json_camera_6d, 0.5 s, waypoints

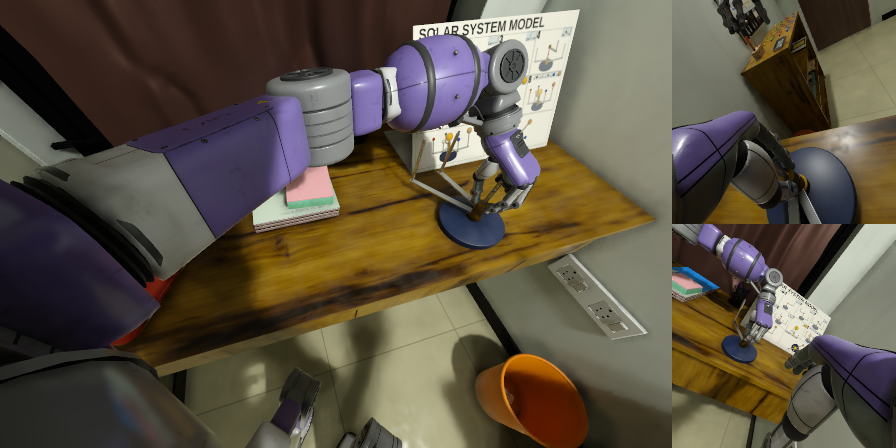R 431 123 178, -2 34 94, -9 -94 34, 96, tips 15 -12 123, 21 106 124, 4 106 125, -13 107 122. L 293 -41 456, 0 60 80, -67 -60 44, 13, tips 15 -31 124, 23 -59 126, 7 -59 125, -10 -43 56. Base. Head 30 55. Camera 417, 0 -57 -82
{"right": {"position": [0.431, 0.123, 0.178], "rotation": [-0.996, 0.073, -0.050, -0.086, -0.937, 0.340], "gripper": 0.096, "thumb": [0.015, -0.012, 0.123], "index": [0.021, 0.106, 0.124], "middle": [0.004, 0.106, 0.125], "ring": [-0.013, 0.107, 0.122]}, "left": {"position": [0.293, -0.041, 0.456], "rotation": [-0.743, 0.536, -0.401, -0.669, -0.597, 0.442], "gripper": 0.013, "thumb": [0.015, -0.031, 0.124], "index": [0.023, -0.059, 0.126], "middle": [0.007, -0.059, 0.125], "ring": [-0.010, -0.043, 0.056]}, "base": [0.000, 0.000, 0.000], "head": [0.524, 0.959]}

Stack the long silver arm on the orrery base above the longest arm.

{"right": {"position": [0.431, 0.123, 0.179], "rotation": [-0.996, 0.073, -0.051, -0.086, -0.936, 0.340], "gripper": 0.096, "thumb": [0.015, -0.012, 0.123], "index": [0.021, 0.106, 0.124], "middle": [0.004, 0.106, 0.125], "ring": [-0.013, 0.107, 0.122]}, "left": {"position": [0.293, -0.041, 0.457], "rotation": [-0.742, 0.537, -0.400, -0.670, -0.599, 0.439], "gripper": 0.016, "thumb": [0.015, -0.029, 0.124], "index": [0.023, -0.061, 0.126], "middle": [0.006, -0.061, 0.125], "ring": [-0.010, -0.043, 0.056]}, "base": [0.000, 0.000, 0.000], "head": [0.523, 0.959]}
